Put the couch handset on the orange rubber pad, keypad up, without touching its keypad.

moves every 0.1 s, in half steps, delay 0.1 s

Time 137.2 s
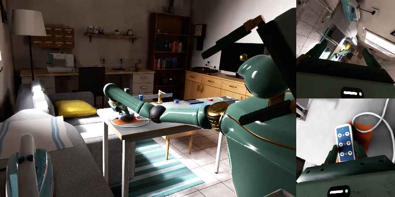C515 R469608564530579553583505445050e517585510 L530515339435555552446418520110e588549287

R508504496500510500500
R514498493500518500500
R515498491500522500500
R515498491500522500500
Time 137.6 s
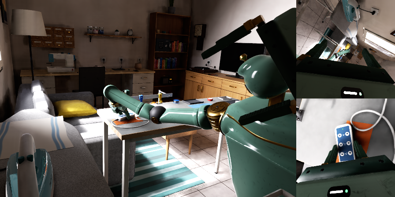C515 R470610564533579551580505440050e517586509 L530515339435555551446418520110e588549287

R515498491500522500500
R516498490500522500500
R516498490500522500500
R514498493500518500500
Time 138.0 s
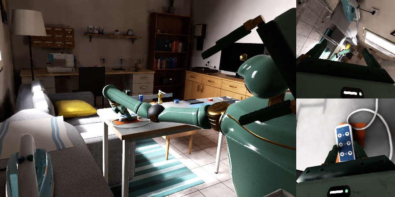C515 R473610562541579545569505428050e514583507 L530515339435555551446418520110e588549287

R511498496498514499500
R507498495498508499500
hold
hold
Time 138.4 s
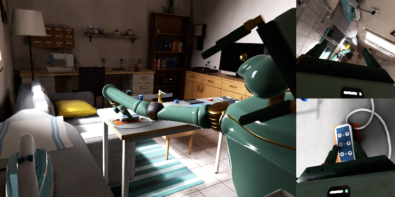C515 R475610561546579540561505421050e513580506 L530515339435555551446418520110e588549287

R502500501
hold
hold
R498500499500500500500
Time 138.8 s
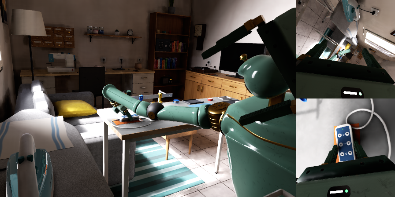C515 R475610561546579540561505421050e513580506 L530515338435555551446418520110e588549287

R494500498
R494502498500500500500
R498502499
hold
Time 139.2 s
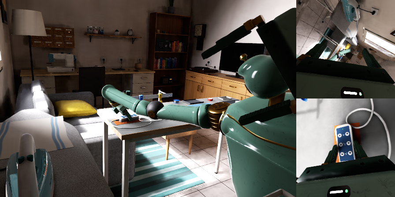C515 R475610561547578541561505421050e513578505 L530515339435555552446418520110e588549287

R500502500
hold
hold
R500502500499500502524
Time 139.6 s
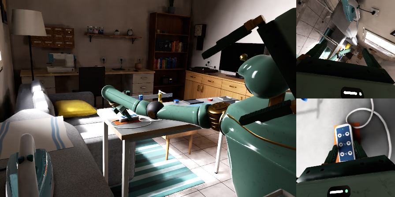C515 R475610560547578541561505421050e513579505 L530515338435555552446418520110e588549287

hold
hold
hold
R503494500
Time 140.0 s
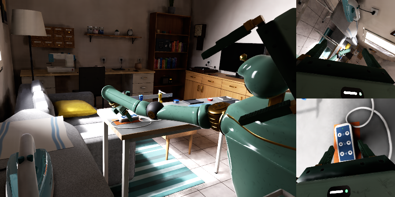C515 R474611560546578541561505421074e513579505 L530515338435555551446418520110e588549287

R502482501
R502466501
R506442499500498500500
R505426497501494498500
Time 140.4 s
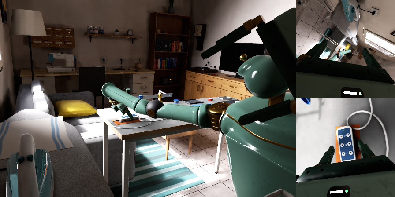C515 R475605561546579541561505421074e512577505 L530515339435555551446418520110e588549287

R508434491503486497500
R515448484504482493500
R521458481503480490500
R521452478503476490500
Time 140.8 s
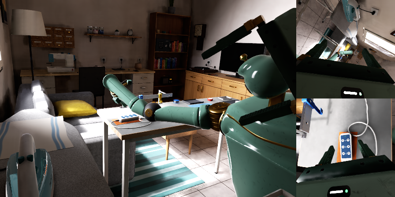C515 R477593558544577546569504428074e509579498 L530515338435555551446418520110e588549287

R522446474503474490500
R517454476503478490500
R512466482502484491500
R508480491502490494500
